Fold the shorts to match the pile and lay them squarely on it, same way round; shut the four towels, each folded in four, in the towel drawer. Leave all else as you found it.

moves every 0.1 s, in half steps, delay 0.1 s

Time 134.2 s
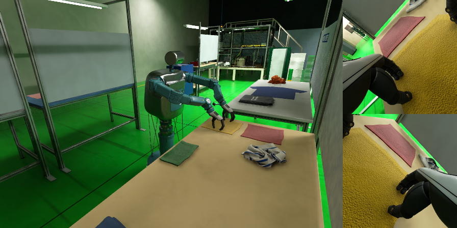C520 R587661589500600500578500438043t515518624i521576625m504576625e504591572 L618661629500600500422500562043t515482624i521424625m504424625e603598717

R500510500 L497510499498500501500e500498500
R500500500 L500500500500500500500e500500500
Ri500501501 Li500499501
Rm500501501
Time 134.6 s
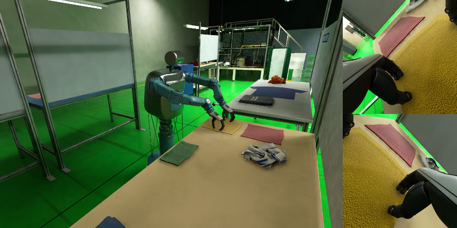C520 R587661589500600500578500438043t515518624i521576625m504576625e504591572 L618661629500600500422500562043t515482624i521424625m504424625e603598716

Lm500499501
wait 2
R499502498
L500504500
R499504498i500500499 Lt500501501i500500499
R500506500m499500500 L500506500
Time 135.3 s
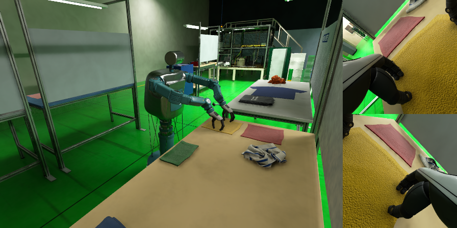C520 R587661589500600500579500438044t515518624i521576626m504576626e504591572 L618661629500600500422500562043t515482624i521424626m504424626e603598716

Lm500499500
L500506500i500499500
R499506498i501500500m500501500
L500508500
hold
Rt501499500i500500501
Lt500501500i500499501
Rt500501500 Lt500499500m500500501
Rt500505500i500495500m500496500 Lt500494499i500504500m500505500
Ri500494500 Li500505500
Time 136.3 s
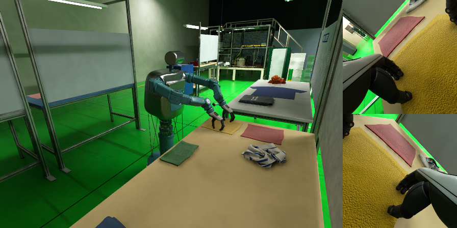C520 R587662589500600500579500438043t515518624i521576626m504576625e504591572 L618661629500600500422500562043t515482625i521424626m504424625e603598716

Ri500494500m500496500 Lt500494500i500506500m500505500
Rt500504500i500494500m500496501 Li500505500m500505500
Rt500504500i500494500m500496501 Lt500496500i500506500m500505500
Rt500504500i500493500m500495500 Lt500495500i500506500m500505500
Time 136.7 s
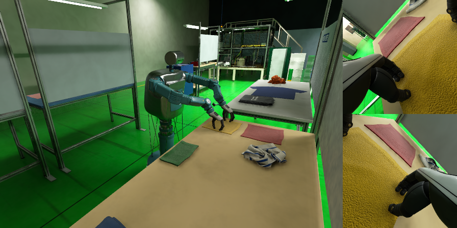C520 R587661588500600500578500438034t515522624i521570626m504571625e504591572 L618661629500600500422500562032t515477625i521430626m504430625e603598716

Rt500504500i500493500m500495500 Lt500495500i500506500m500505500
Rt500505500i500493500m500495500 Lt500495500i500506500m500505500
Rt500505500i500493499m500495500 Lt500495500i500506500m500505500
Rt500505500i500493499m500495500 Lt501494500i500506500m500505500
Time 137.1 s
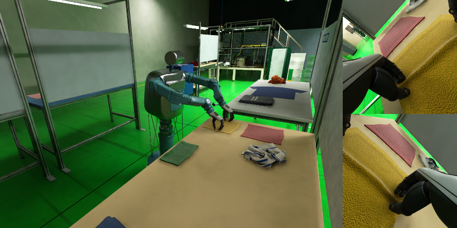C520 R587661588500600500578500438023t515526625i521562626m504565625e504591572 L618661629500600500422500562021t515473625i521437626m504436625e603598716

Rt500505500i500493500m500495501 Lt501494500i500506500m500504501
Rt500505500i500495500m500496500 Lt500494499i500506499m500504500
R500508500t500506500i500494500m500495500 Lt500494500i500507500m500505500
Rt500506500i500493499m500495500 Lt500494500i500506500m500505500
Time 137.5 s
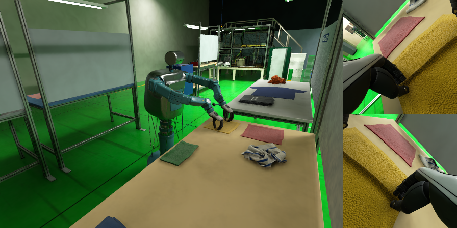C520 R587661588500600500578500438011t515531625i521555626m504558625e504591572 L618661629500600500422500562010t515467625i521443626m504442625e603598716

R498506501t500507499i500493498m500495500 Lt500494500i500507499m500505500
Rt500504499m500495500 L500508500t500495499i500507498m500506500
Rt500503499i499497499m500494500 Lt500496499m500506499
Rt500506498m500498499 Li500504499m500507499
